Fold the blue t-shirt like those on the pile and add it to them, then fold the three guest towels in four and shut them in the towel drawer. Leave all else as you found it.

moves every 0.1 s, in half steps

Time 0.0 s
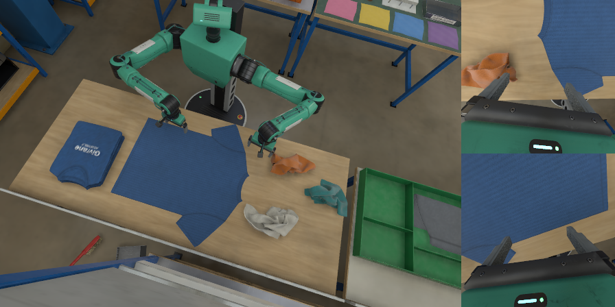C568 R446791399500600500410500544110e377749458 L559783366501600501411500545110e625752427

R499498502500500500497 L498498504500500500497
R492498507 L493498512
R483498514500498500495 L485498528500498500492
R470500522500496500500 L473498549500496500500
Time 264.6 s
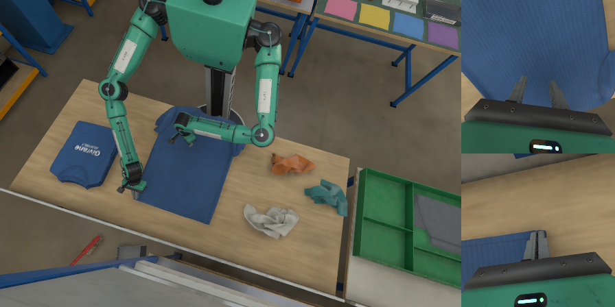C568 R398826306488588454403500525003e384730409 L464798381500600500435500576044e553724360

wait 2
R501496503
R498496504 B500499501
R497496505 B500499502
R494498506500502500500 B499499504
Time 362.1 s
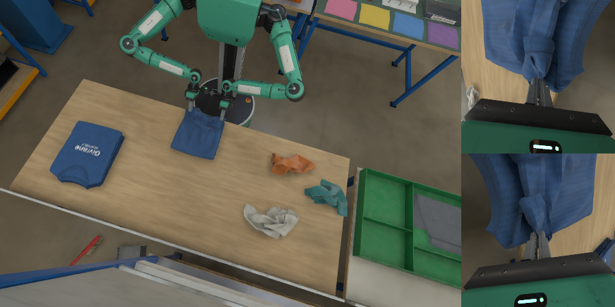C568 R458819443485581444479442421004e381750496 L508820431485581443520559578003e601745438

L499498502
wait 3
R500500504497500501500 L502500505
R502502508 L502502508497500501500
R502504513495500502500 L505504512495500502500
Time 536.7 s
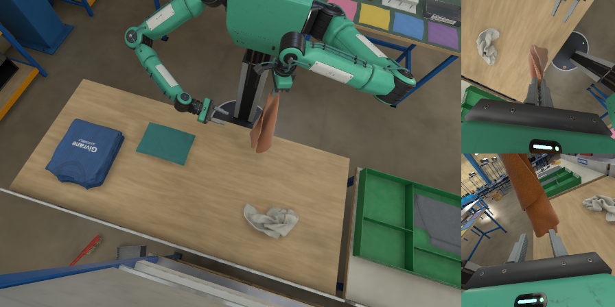C568 R513749392594531485478523405043e406717472 L555685383500600500489500599003e645648375

R520472504474488481500 L504498502500518500500
R520474504476490482500 L503498504500516500500
R519476506479490484500e522530498 L501498503500516500500
R515482506483492486500e516522495 L501498503500512500500
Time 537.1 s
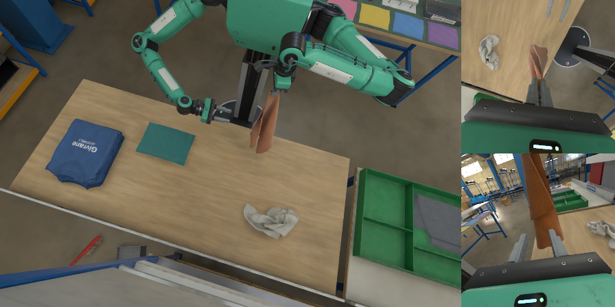C568 R517743393598514490489505401043e411725473 L555685383500600500504500600003e645649375

R512486504487494491500e514518496 L501498503500508500500
R505492503494498494500
R502496501 L501498503500502500500
R502498501500500500500
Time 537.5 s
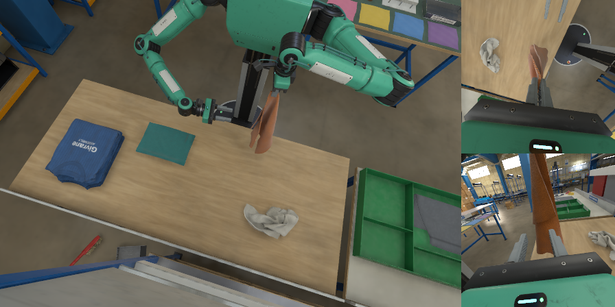C568 R519741393599509492492500400043e412727474 L555685383500600500508500600003e645650375

hold
hold
hold
R503498504 L504498502
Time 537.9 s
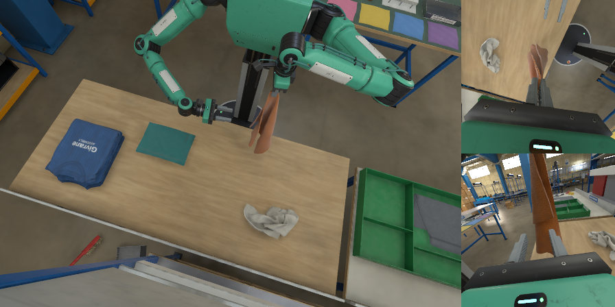C568 R519741393599509492492500400043e412727473 L555685383500600500508500600003e645650375

hold
L503498504
hold
R502500501
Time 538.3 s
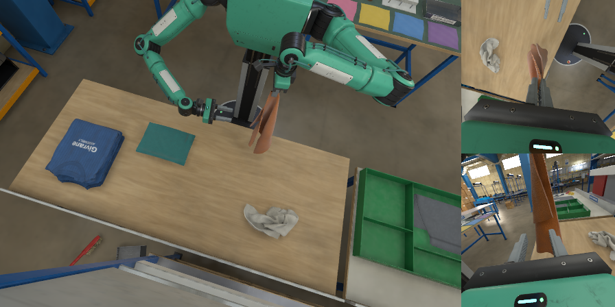C568 R519741393599509492492500400043e412727473 L555685383500600500508500600003e645650375

hold
hold
hold
R503496495499494502500
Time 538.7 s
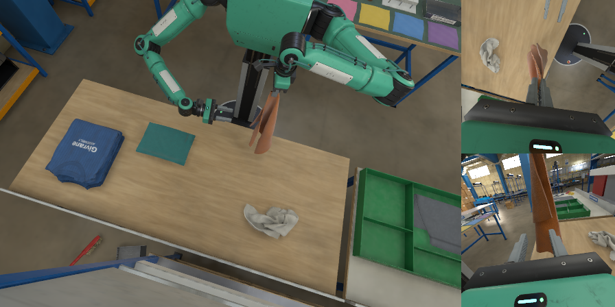C568 R519742393599509492492500400043e413727473 L555685383500600500508500600003e645650375

R509494484500488504500
R513494473499482506500
R514494469499478506497
R518492467501476507500
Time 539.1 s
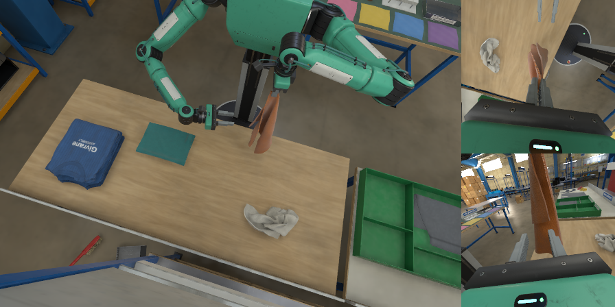C568 R521741387599512504505499400040e417727462 L555685383500600500508500600003e645650375

R522492471500474509500
R526492478497472510500e537480420
R526494485497472510497e537478422
R528494490497472510500
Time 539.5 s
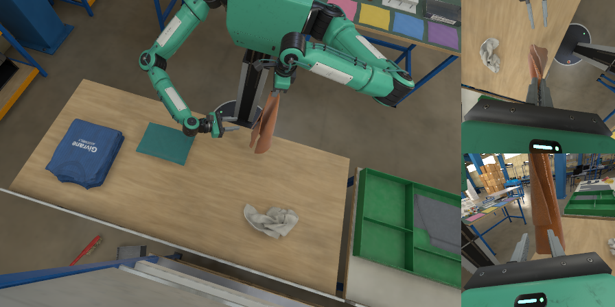C568 R526739382595519525525500403037e424723446 L555685383500600500508500600003e645650375

R531494494497472510500
R532494495497474510500
R531496497498476508500
R524496497496482507500
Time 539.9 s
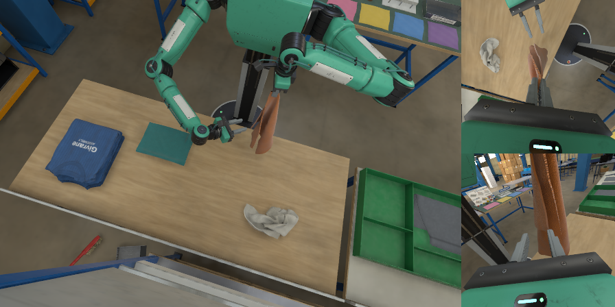C568 R533739380586526544545500411037e433720433 L555685383500600500508500600003e645650375

R516498500497488505500
R508498502499494502500
hold
hold
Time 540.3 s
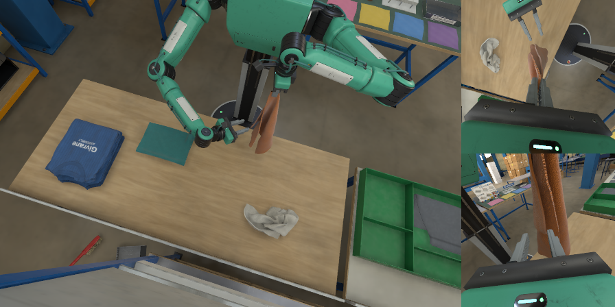C568 R535739379584528547549500413037e437719430 L555685383500600500508500600003e645650375

hold
hold
hold
R498498504
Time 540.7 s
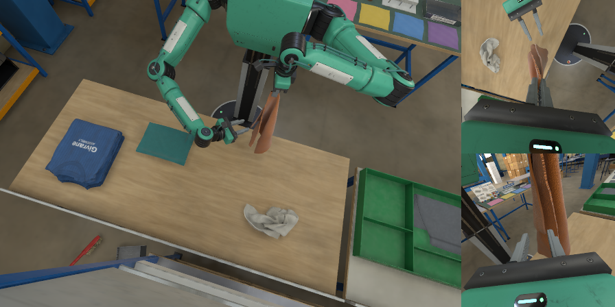C568 R535739379584528547549500413037e437719430 L555685383500600500508500600003e645650375

hold
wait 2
R501498503
hold
hold
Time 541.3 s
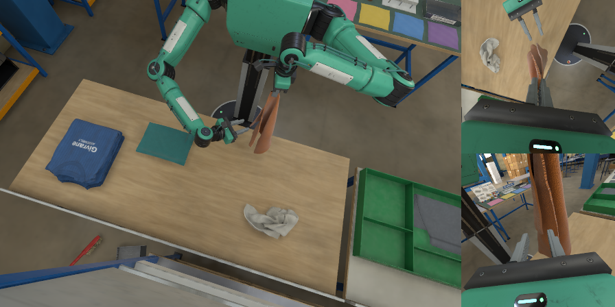C568 R535739379584528547549500413037e437719430 L555685383500600500508500600003e645650375

R505498503
R512498502
R519498503
R524498506
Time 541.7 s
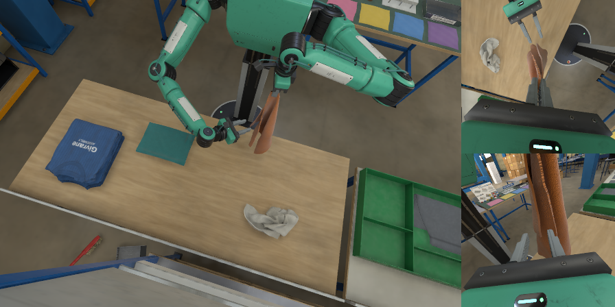C568 R538739379584527547549500413037e438719429 L555685383500600500508500600003e645650375

R527500510e513498489
R527502510
R526502512
R525504516
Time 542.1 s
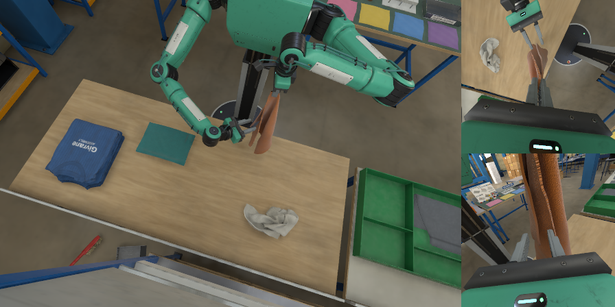C568 R544739381584527547549500413037e440720428 L555685383500600500508500600003e645650375

R523506517
R518506517
R515504515
R509504512
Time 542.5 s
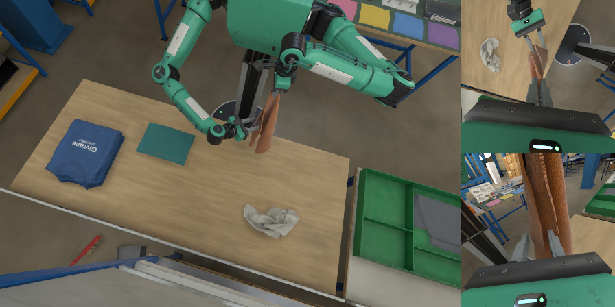C568 R548741384584527547549500413037e441722429 L555685383500600500508500600003e645650375

hold
hold
hold
hold
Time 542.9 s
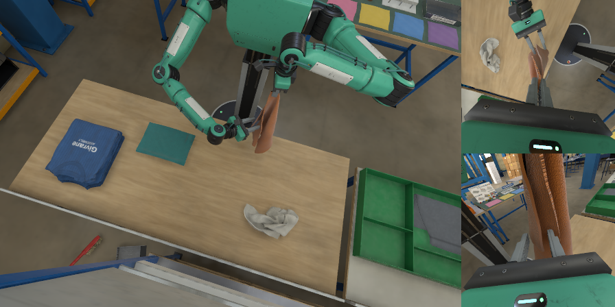C568 R548741384584527547549500413037e442722429 L555685383500600500508500600003e645650375

R501498503
hold
hold
hold
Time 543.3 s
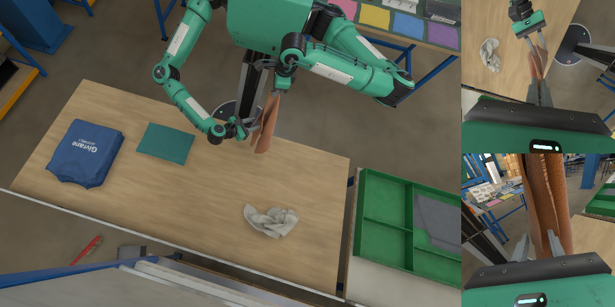C568 R548741384584527547549500413037e442722429 L555685383500600500508500600003e645650375

hold
hold
hold
hold
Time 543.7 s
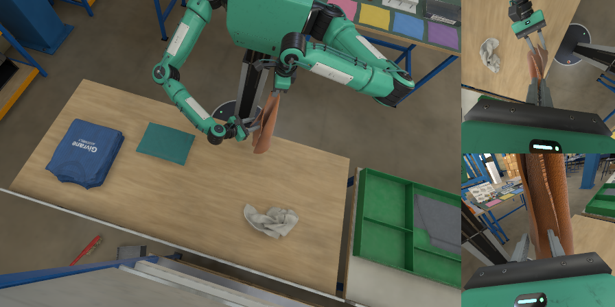C568 R548741384584527547549500413037e442722429 L555685383500600500508500600003e645650375

hold
hold
hold
hold
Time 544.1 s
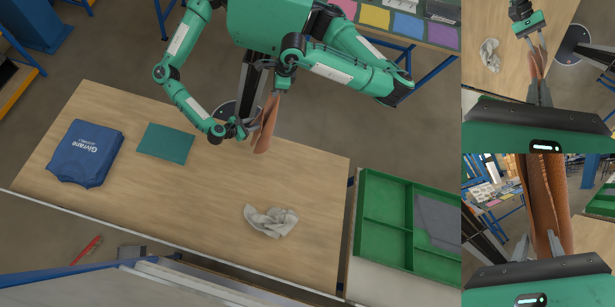C568 R548741384584527547549500413037e442722429 L555685383500600500508500600003e645650375

hold
hold
hold
hold
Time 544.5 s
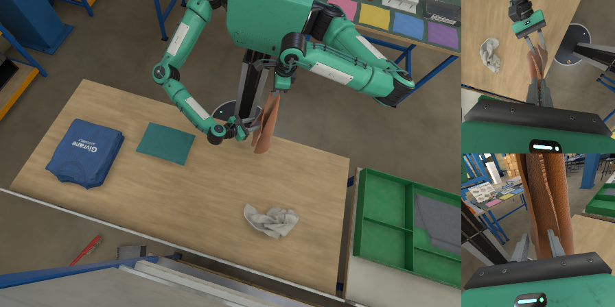C568 R548741384584527547549500413037e442722429 L555685383500600500508500600003e645650375

hold
hold
hold
hold
hold
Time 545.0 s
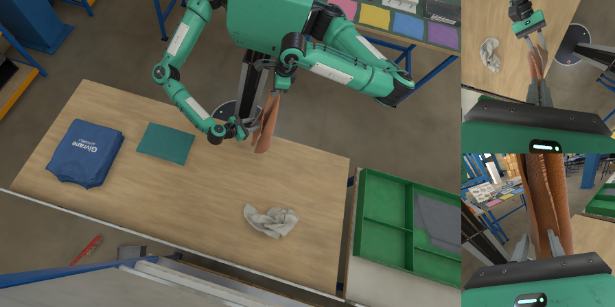C568 R548741384584527547549500413037e442722429 L555685383500600500508500600003e645650375

hold
hold
hold
hold
hold
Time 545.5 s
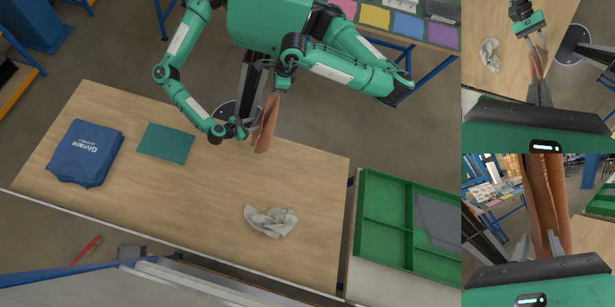C568 R548741384584527547549500413037e442722429 L555685383500600500508500600003e645650375

hold
hold
hold
hold
R498498504500500500485
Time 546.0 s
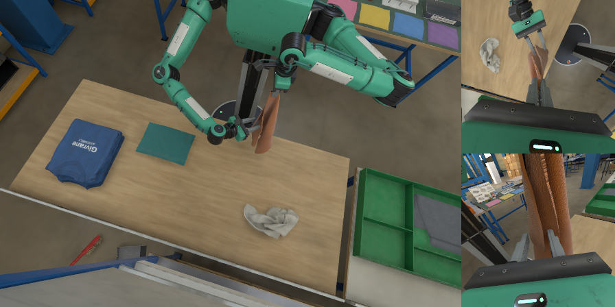C568 R548741384584527547549500413037e442722429 L555685383500600500508500600003e645650375

hold
hold
R501498503
R501498503500500500490
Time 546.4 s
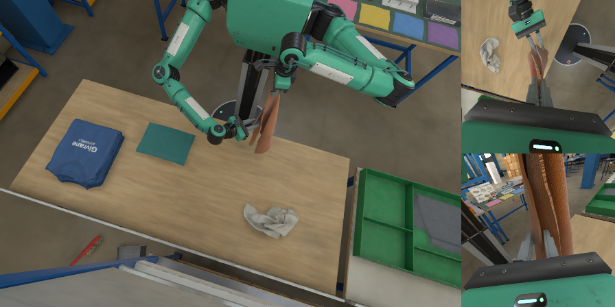C568 R548741384584527547549500413013e442722429 L555685383500600500508500600003e645650375

hold
R499498502500500500497
hold
R500498504497500501504
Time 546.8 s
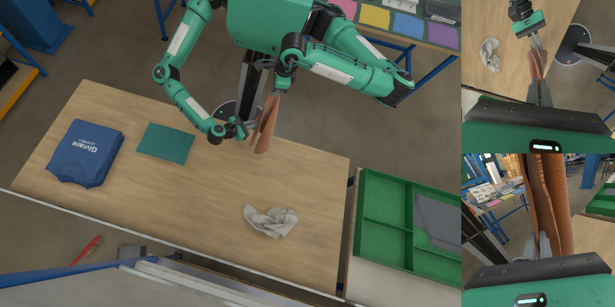C568 R548741384584527547549500413008e442722429 L555685383500600500508500600003e645650375

hold
R499498502500500500489
R499498502
hold
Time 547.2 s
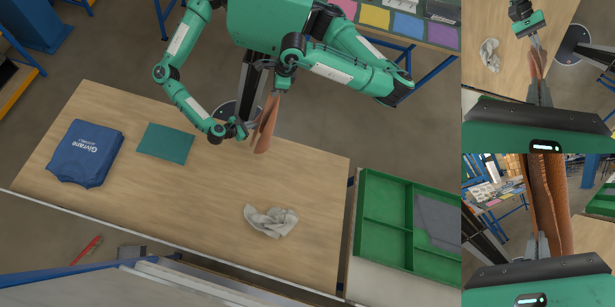C568 R548741384584528547549500413003e442722429 L555685383500600500508500600003e645650375

hold
hold
hold
hold
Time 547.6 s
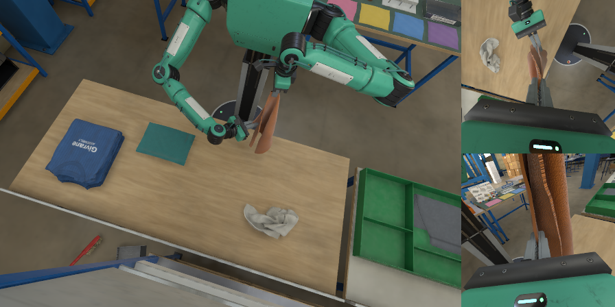C568 R548741384584528547549500413003e442722429 L555685383500600500508500600003e645650375

hold
hold
R495498504499500502500 L498498504500494500500
R490498506498502504500 L498500504500486500500
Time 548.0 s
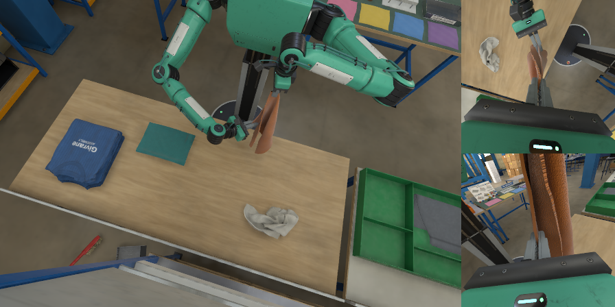C568 R547741385584529547549500413003e441722429 L555685383500600500505500600003e645650375

R483498507497506505500 L497502505500480500500
R480498507498508508500 L497502505500474500500
R475496509497510510500e469482511 L494502506500470500500
R475498509495510509500e467480511 L494502506500466500500
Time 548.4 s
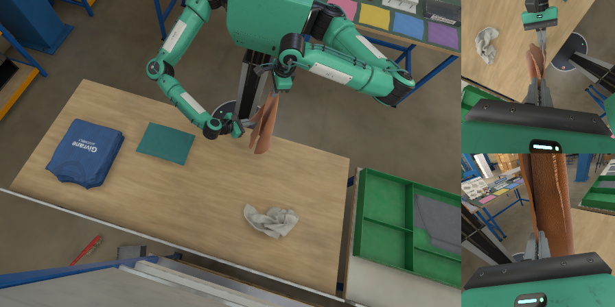C568 R543741386584534542544501410003e435719432 L554686383500600501487499599003e645649375

R473498508495510509500 L496504507500466500500
R472498510496508512500 L497506505500466500500e499492502
R472496510496508512500 L497504505499466502500
R472494510497510510500 L497504505499466502500
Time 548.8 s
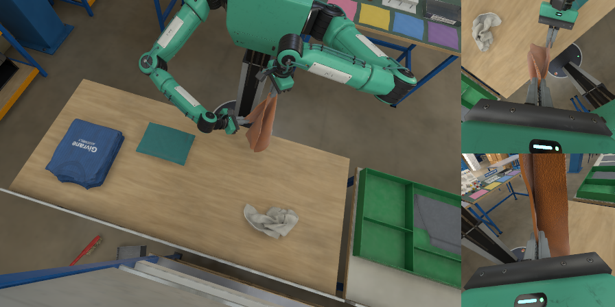C568 R537741387584542535538501407003e428715435 L554687384500600500462500593003e645647375

R470496509495510509500 L496506507500468500500
R470496509495510509500 L494506506500468500500
R470496509497510510500 L494506506500466500500
R471494512496510512500 L497506505500466500500
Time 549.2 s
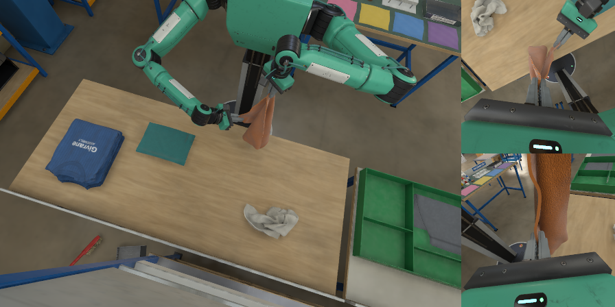C568 R531740389583549527531501405003e421712440 L553689385500600500440500580003e644647375

R471494512495510513500 L497506505500466500500
R469494511497510514500 L496506507500466500500
R468494512499510515500 L496508507500466500500
R466492513498510517500e472464514 L496508507500468500500
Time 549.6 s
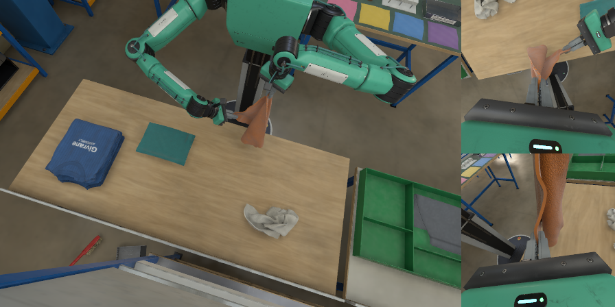C568 R524739391579558520523501403003e414706444 L552691385500600500421500562003e643646375

R465488515497510519500 L496508507500468500500
R466486516497510519500 L496510507500466500500
R465484518498510520500 L496510507500466500500e496494500
R464482517499510518500 L496510507500466500500
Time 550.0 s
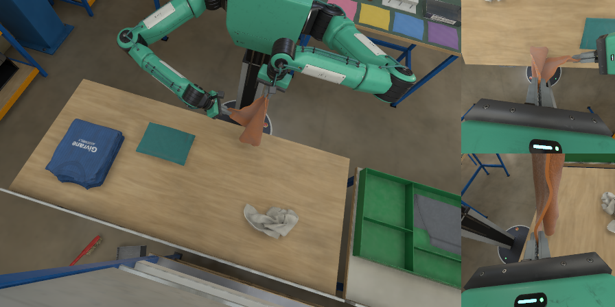C568 R515736394570570512515502401003e408698448 L550693386500600500407500537003e643645375

R465482518498510517500 L497510505499466502500
R464482519497510519500 L496512507499466502500
R464480519498510520500 L496512507500466500500
R465480518499510518500 L496510507500468500500
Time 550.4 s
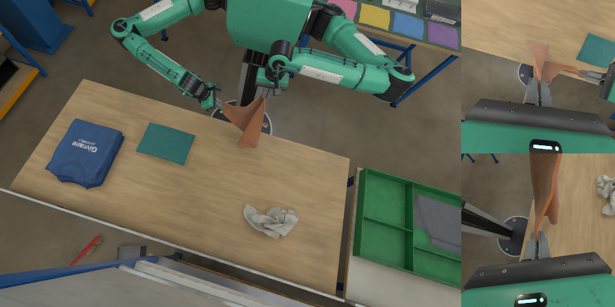C568 R507732398560579505507502400003e403691453 L549696387500600500401500512003e642645375

R468478517499510518500 L497510505500468500500
R470478518498510520500 L498512508500466500500
R471478516497510519500e487462511 L498512508500466500500
R474478515498510520500e489468508 L498510508500466500500
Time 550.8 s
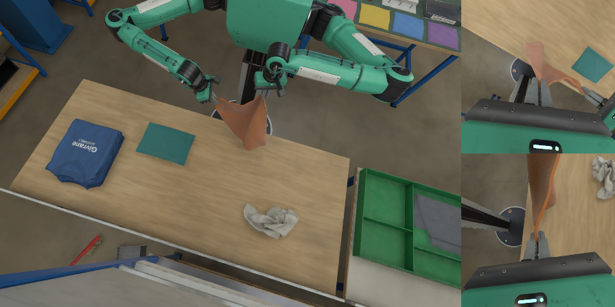C568 R500728401549587500499500400003e400684456 L548699388500600500401500486003e640645374

R474478515500510521500e495472502 L496510507499466502500
R476478514503510520500 L496512507499466502500
R476476514503510520500 L498510508500468500500
R478474515503510520500 L498510508502468501500
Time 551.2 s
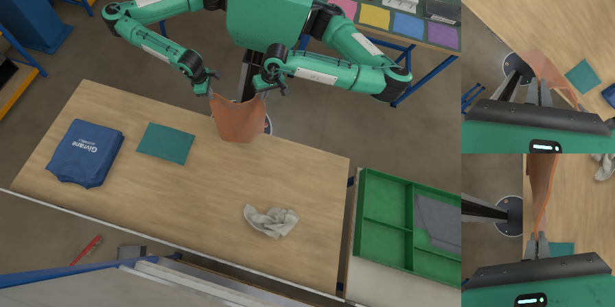C568 R495724403537593498492501400003e399678456 L547702389500600500406500465003e639644374

R479474514503510520500 L498510508502466501500e496496500
R479472514503508520500 L500512509500466500500
R479472514505508521500 L500510509500466500500
R482470513505510521500 L499510511500466500500
